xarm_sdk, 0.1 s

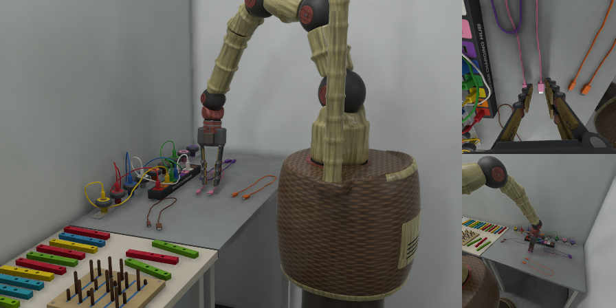R 551 -123 49, -6 17 -98, -94 -33 0, 29. Base. Camera -595 1581 734, 51 -81 -28, -85 -53 0
arm.set_servo_cartesian([550.8, -123.0, 48.9, -180.0, 10.3, -70.4])
arm.set_gripper_position(186)
base.move(0.0, 0.0, 0.0)

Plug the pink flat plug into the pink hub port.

arm.set_servo_cartesian([546.4, -122.1, 36.1, -179.8, 9.6, -71.0])
